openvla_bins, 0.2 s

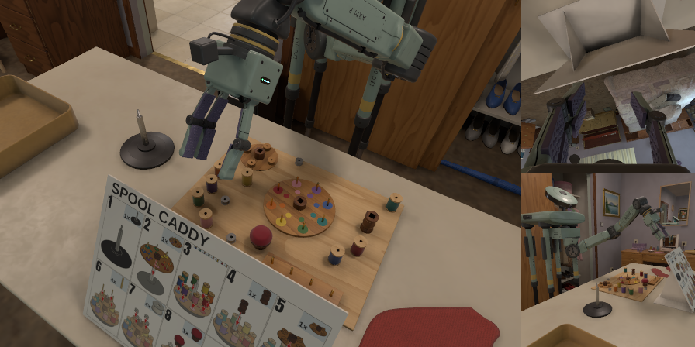R -67 -23 497, -36 91 21, 70 42 -58, 60. Base. Camera 709, 5 -68 -73

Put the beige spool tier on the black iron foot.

152 118 155 141 145 124 128 128 128 128
